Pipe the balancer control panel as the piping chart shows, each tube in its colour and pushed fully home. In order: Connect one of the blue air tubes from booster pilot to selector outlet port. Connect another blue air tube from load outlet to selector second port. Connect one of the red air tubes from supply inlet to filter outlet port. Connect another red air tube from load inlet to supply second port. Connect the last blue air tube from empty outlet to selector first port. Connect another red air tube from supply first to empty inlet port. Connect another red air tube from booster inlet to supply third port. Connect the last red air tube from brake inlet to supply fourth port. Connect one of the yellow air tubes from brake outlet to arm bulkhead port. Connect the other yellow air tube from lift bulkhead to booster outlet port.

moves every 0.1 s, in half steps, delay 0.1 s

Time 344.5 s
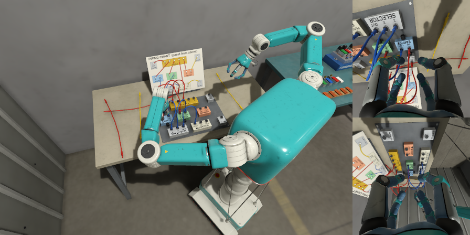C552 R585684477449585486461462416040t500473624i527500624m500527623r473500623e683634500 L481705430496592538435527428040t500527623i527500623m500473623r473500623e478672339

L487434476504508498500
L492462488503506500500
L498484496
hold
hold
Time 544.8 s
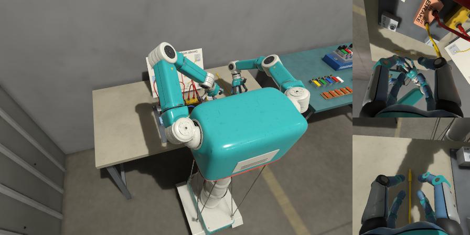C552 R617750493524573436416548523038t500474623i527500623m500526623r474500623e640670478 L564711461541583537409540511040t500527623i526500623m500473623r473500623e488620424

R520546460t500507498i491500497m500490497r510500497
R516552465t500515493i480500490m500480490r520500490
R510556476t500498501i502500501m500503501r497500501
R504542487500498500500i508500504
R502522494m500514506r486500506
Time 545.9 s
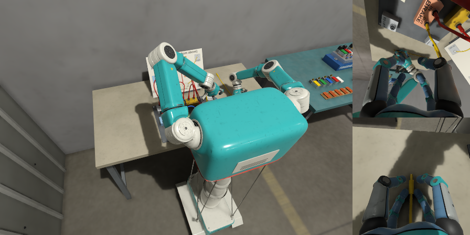C552 R621764485525573436415549522026t500477623i523500623m500517621r484500621e641677477 L564711461541583537409540511040t500527623i526500623m500473623r473500623e488620424

Rt500505500m500500502r500500502
R503508497t500505500i495500500m500504502r496500502
Rt500505500i495500500
Rt500505500i495500500
Rt500505500i495500500
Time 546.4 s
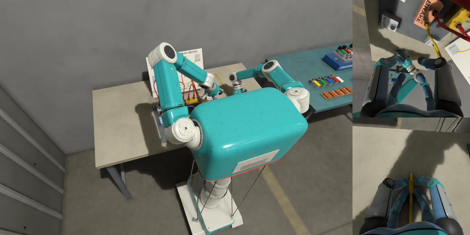C552 R621764486525573436415548522016t500486623i516500623m500515621r485500621e641677477 L564711461541583537409540511040t500527623i526500623m500473623r473500623e488620424

Rt500505500i495500500r495500502
Rt500505500i495500500
Rt500505500i495500500
Rt500505500i494500500
Rt500505500i494500500
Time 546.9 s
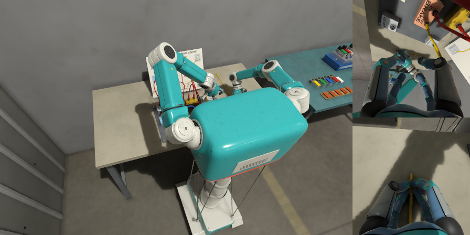C552 R621764486525573436415548522008t500493623i509500624m500515621r485500621e641677477 L564711461541583537409540511040t500527623i526500623m500473623r473500623e488620424

Rt500504500i494500500
Rt500508495i487500492m500493497r507500497
Rt500518486i473500478m500478487r522500487
Rt500526476i464500462m500467474r532500474
Rt500526477i464500463m500468474r532500474
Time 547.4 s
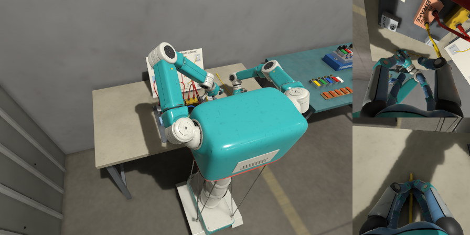C552 R621764485525573436415548522002t500497621i506500623m500513620r488500620e641678477 L564711461541583537409540511040t500527623i526500623m500473623r473500623e488620424

Rt500524479
Rt500523481
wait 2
R501472496
R501436496506496502500e528434511
R501400496516482508500t500520483i467500468m500471477r529500477e542390512
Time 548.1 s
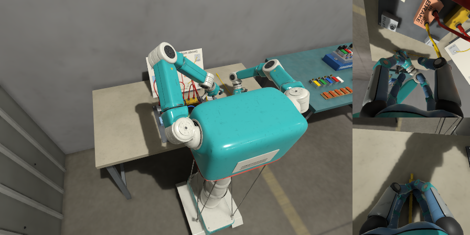C552 R621759485525573437415548521001t500498620i506500623m500513621r488500621e644671478 L564711461541583537409540511040t500527623i526500623m500473623r473500623e488620424

R499382491526470511500t500515489i473500478m500477485r522500485
R497372491532462517500t500516488i471500476m500475483r524500483
R499368489534456524500t500515489i473500478m500477485r522500485
R499366489533454528500m500477484e573384457
R500366487530454529500e577400446
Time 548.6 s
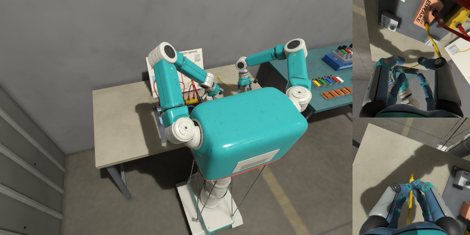C552 R620722484525594475403525497001t500498620i506500623m500513621r488500621e661638473 L564711461541583537409540511040t500527623i526500623m500473623r473500623e488620424

R500368487529452533500i472500477e585422436
R501368490526452536500t500516487i471500475m500475482r524500482e590442427
R502372488523454537500e589462422
R499374483519454538500t500518486i469500473m500474481r525500481e586478421
R494380468516452541500t500520484i467500469m500471477r528500477e577490420
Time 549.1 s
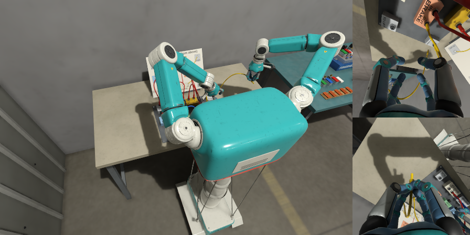C552 R620692482499600501408500461001t500499620i506500623m500513621r488500621e685623453 L564711461541583537409540511040t500527623i526500623m500473623r473500623e488620424

R488392454513454542500t500522481i464500464m500468473r531500473
R489420452508464534500
R490450461503476522500
R492476478501488511500t500521483i466500467m500469475r530500475
R496492492499496504500t500516488i472500476m500476483r523500483
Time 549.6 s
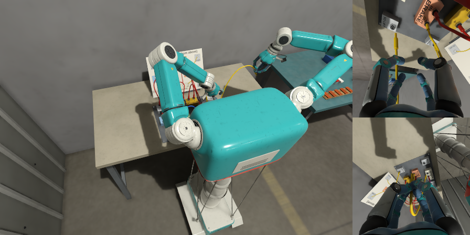C552 R616673472472596504425481436001t500499620i506500623m500513621r488500621e696624440 L564711461541583537409540511040t500527623i526500623m500473623r473500623e488620424

Rt500515489i473500477m500477484r522500484
hold
hold
hold
Ri472500478
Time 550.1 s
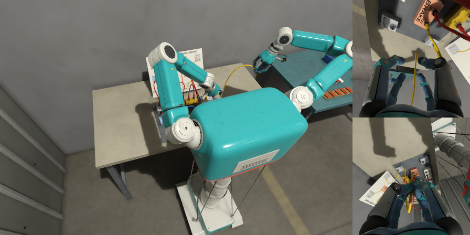C552 R616673472472596503425480436001t500499620i506500623m500513621r488500621e696624440 L564711461541583537409540511040t500527623i526500623m500473623r473500623e488620424

R498498499
hold
R501498498
hold
hold
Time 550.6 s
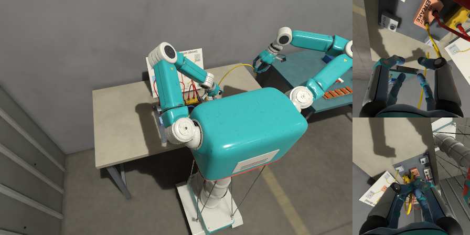C552 R616674472472596503425480436001t500499620i506500623m500513621r488500621e696624440 L564711461541583537409540511040t500527623i526500623m500473623r473500623e488620424

B497500500
B488500500
B479500500
B477500500
B485500500
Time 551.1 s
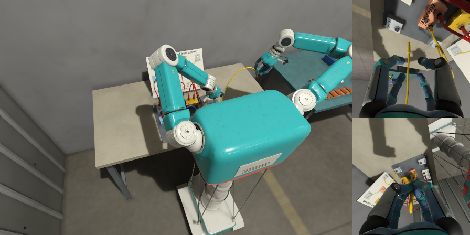C552 R619673465472596503425480436001t500499620i506500623m500513621r488500621e699624433 L566710454541583538409540511040t500527623i526500623m500473623r473500623e491620417

hold
hold
hold
L502496494
hold
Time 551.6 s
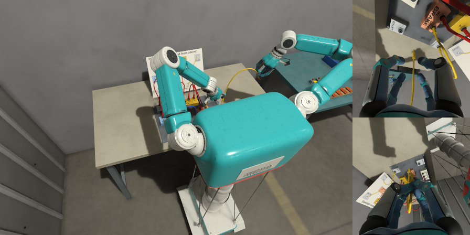C552 R619674464472596503425480436001t500499620i506500623m500513621r488500621e699624432 L566711453541583537409540511040t500527623i526500623m500473623r473500623e491620416

hold
hold
hold
hold
hold
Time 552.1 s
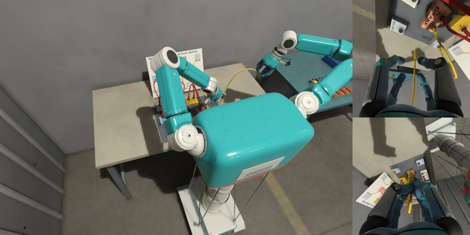C552 R619674464472596503425480436001t500499620i506500623m500513621r488500621e699624432 L567711453541583537409540511040t500527623i526500623m500473623r473500623e491620416

hold
hold
hold
hold
hold
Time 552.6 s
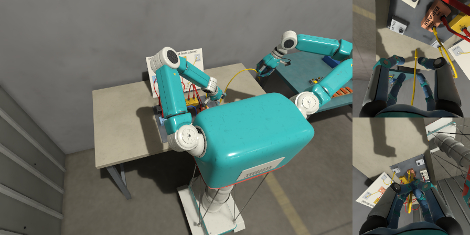C552 R619674464472596503425480436001t500499620i506500623m500513621r488500621e699624432 L566711453541583537409540511040t500527623i526500623m500473623r473500623e491620416

hold
hold
hold
hold
hold
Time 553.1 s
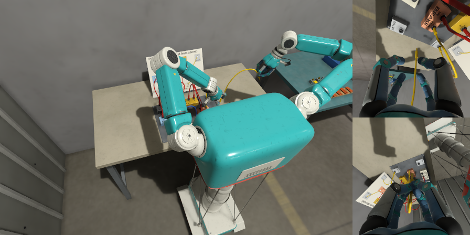C552 R619674464472596503425480436001t500499620i506500623m500513621r488500621e699624432 L566711453541583537409540511040t500527623i526500623m500473623r473500623e491620416

hold
hold
hold
hold
hold
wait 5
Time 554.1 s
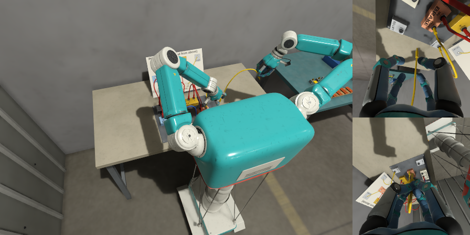C552 R619674464472596503425480436001t500499620i507500623m500513621r488500621e699624432 L566711453541583537409540511040t500527623i526500623m500473623r473500623e491620416

hold
hold
hold
hold
hold
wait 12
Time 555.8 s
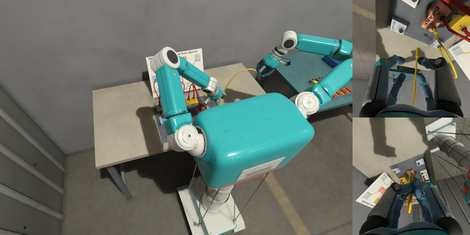C552 R619674464472596503425480436001t500499620i507500623m500513621r488500621e699624432 L566711453541583537409540511040t500527623i526500623m500473623r473500623e491620416

hold
hold
hold
hold
hold
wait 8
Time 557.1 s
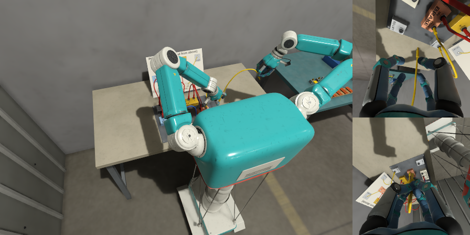C552 R619674464472596503425480436001t500499620i507500623m500513621r488500621e699624432 L566711453541583537409540511040t500527623i526500623m500473623r473500623e491620416

hold
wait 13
L503520509501498503500t500498500i498500500m500502500r501500500
L506544521503496505500t500497499i495500499m500505499r504500499
L509564535506494508500t500488495i482500492m500518492r517500493
L513572542507494511500t500497499i496500499m500504499r504500499
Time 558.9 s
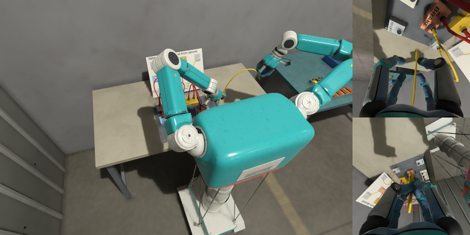C552 R619674464472596503425480436001t500499620i507500623m500513621r488500621e699624432 L567717456538584539408537509034t500524623i523500623m500477623r476500622e494628420

L526568549505494510500t500491497i487500495m500513495r513500495
L537554553504496508500t500505503i508500504m500492504r493500504
L537530542e555530512
L525510527502498501500e537512504
L511500512
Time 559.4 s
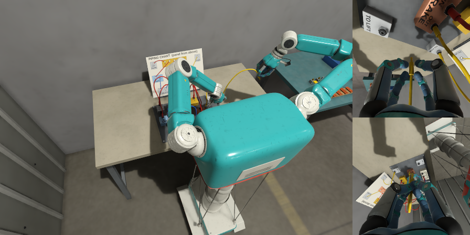C552 R619674464472596503425480436001t500499620i507500623m500513621r488500621e699624432 L575732469531585543405531507030t500522623i521500622m500479623r479500623e508639425

L504498501
hold
hold
hold
hold
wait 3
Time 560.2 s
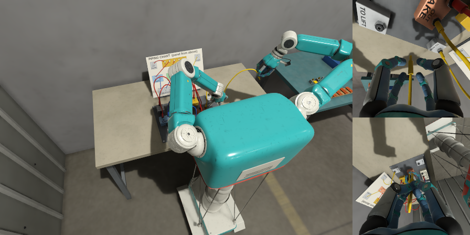C552 R619674464472596503425480436001t500499620i507500623m500513621r488500621e699625432 L576732469531585544405531506033t500524623i523500623m500477623r476500623e508639425

hold
hold
hold
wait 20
L503498499t500495500i495500500m500505500r506500500
L503500499498502499500
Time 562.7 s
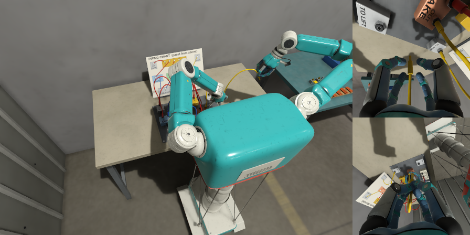C552 R619674464472596503425480436001t500499620i507500623m500513621r488500621e699625432 L576732470531585544405531506032t500523623i522500623m500477623r477500624e509639425

Lt500495500i495500500m500505500r506500500
Lt500495500i494500500m500506500r506500500
Lt500495500i495500500m500506500r506500500
Lt500495500i494500500m500506500r506500500
Lt500495500i494500500m500506500r506500500
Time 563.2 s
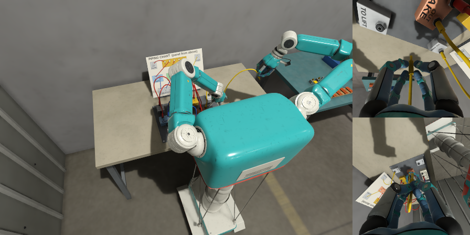C552 R619674464472596503425480436001t500499620i507500623m500513621r488500621e699625432 L576732470531585543405532507016t500514623i515500624m500485624r486500624e509639425

Lt500495500i494500500m500501499r501500499
Lt500495500i494500499
Lt500495497i491500495m500510495r510500495
Lt500486490i478500484m500525485r526500484
Lt500481486i472500478m500532478r532500477
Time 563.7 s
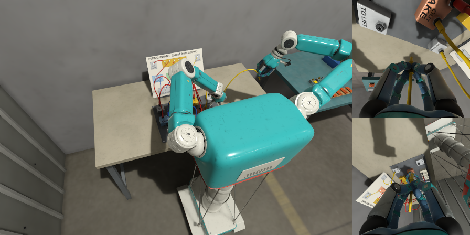C552 R619674464472596503425480436001t500499620i507500623m500513621r488500621e699625432 L576732470531585543405532507006t500509622i509500622m500489622r489500623e509639425

hold
Lm500530478r531500477
Lm500531476r531500476
Li473500478r532500475
Lt500482487m499532474
Li472499478m499533474r533499474
Li472499477m499533473r534499473
Lt500481486i471499476m499534472r534499472
Li471499475m499534471r535499471
Lt500480485i470499474m499535470r535499470
Li470499474m499535469r536499469
Li469499473m499536468r536499468
Lt499479484i468499472m499536467r537499467
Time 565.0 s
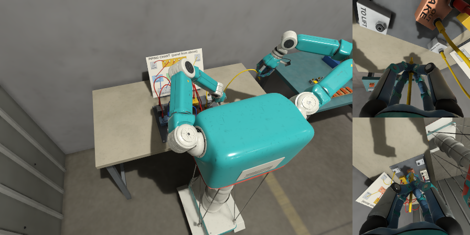C552 R619674464472596503425480436000t500499620i507500623m500513621r488500621e699625432 L576732470531585543405532507004t500507621i507500622m500489622r490500623e509639425

Lt499479484i468499471m499537466r537499466
Lt499479483i468499470m499537465r537499465
Lt499478483i468499470m498538465r538499465
Lt499479483i468499470m498538464r538499464
Lt499479483i468499470m498538464r538499464
Lt499479483i468499470m498538464r537499465
Li468499470m498538464r537499465
Lt499479484i468498471m498538464r538499465
Lt499479484i468498471m498538464r538499465
Lt499479484i468498471m498538464r538499465
Lt499479484i468498471m498538464r538498465
Lt499479484i468498471m498538463r538498465
Lt499479484i468498471m498538463r538498464
Lt499479484i468498471m498538463r538498464
Lt499479485i468498472m498538463r538498465
Lt499480485i468498472m498538463r538498465
Lt499479484i468498471m498538462r538498464
Lt499479484i468498471m498538462r538498464
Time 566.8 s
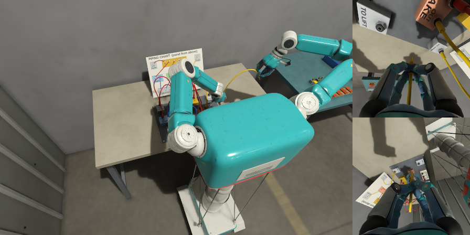C552 R619674464472596503425480436000t500499620i507500623m500513621r488500621e699625432 L576732470531585543405532507004t500507621i507500622m500490622r490500623e509639425

Lt499479485i468498472m498538462r538498465
Lt499479485i468498472m497538463r537498465
Lt499480485i469498472m497538463r538498465
Lt499479484i469498472m497538462r538498464
Lt499480484i469498472m497538462r538498464
Lt499480484i469498472m497538462r538498464
Lt499480485i469498473m497538463r538498465
Lt499480485i469498473m497538462r538498464
Lt499480485i469498473m497538462r538498464
Lt499480485i469498473m497538462r538498464
Lt499480485i469498473m497538462r538498464
Lt499480485i469497473m497538462r538498464
Lt499480485i469497473m497538462r538498464
Lt499480486i469497474m497538462r538498464
Lt498480486i469497474m497538462r538498464
Lt498480486i469497474m497538462r538498464
Lt498480485i469497473m497538461r538498463
Lt498480485i470497473m497538461r538498463
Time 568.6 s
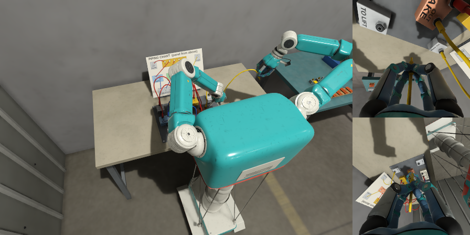C552 R619674464472596503425480436000t500499620i507500623m500513621r488500621e699625432 L576732470531585543405532507004t500507621i507500622m500490622r490500623e509639425

Lt498480486i470497474m497538462r538498464
Lt498480485i470497474m497538462r538498464
Lt498480486i470497475m497538462r538498464
Lt498480486i470497475m497538462r538498464
Lt498480486i470497475m497538462r538498464
R498502499499498502500 L499498497500498500500t498480486i470497475m497538462r538498464
R485524508503492505500 L493498489497490501500t498480486i470497475m497538462r538498464
R470550515503486511500 L486496478496482501500t498480486i470497475m497538462r538498464
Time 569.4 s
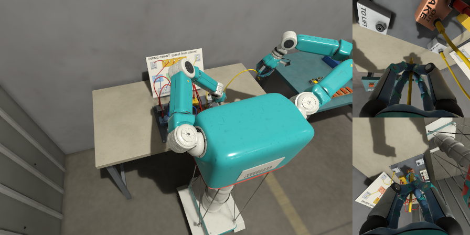C552 R617676465470595503427480434000t500499620i507500623m500513621r488500621e699625433 L575732469530585543405531504004t500507621i508500622m500490622r490500623e508639425

R460578518503480516500 L480494470493472502500t498481485i470497475m497538461r538498463
R462598519504476520500t500515488i471500475m500475482r524500482 L476496465489466503500t498481486i470497475m496538461r538497464
R471610511503474522500t500517486i468500471m500472479r527500479e489530532 L475496460489466503500t498481486i470497475m496538461r538497464
R482614504501474522500t500520484i465500467m500469475r530500476 L475496460489466501500t498481486i471497475m496538461r538497464
R490616499501474522500t500520482i464500465m500468473r531500474 L475496462489464501500t498481486i471497475m496538461r538497463
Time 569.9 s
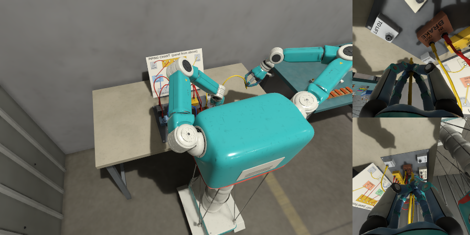C552 R608702469454589496448470420000t500500619i506500623m500513621r489500621e695632442 L569732460516589542408529474004t500507621i507500622m500490622r490500623e506637424

R491618495499474521500 L473496461488464498500t498481486i471497475m496538461r538497463e492490497
R480612489499474523500r530500473 L475498462488466498500t498481486i471497476m496538461r538497464
R466604482496474524500 L472502463488466498500t498481486i471497476m496538461r538497464
R443588470496472524500 L470508463489464496500t498481486i471497476m496538461r538497463
R420568461495472521500t500517486i467500470m500470477r527500478e449578551 L467516466489464496500t498481486i471497476m496538461r538497463
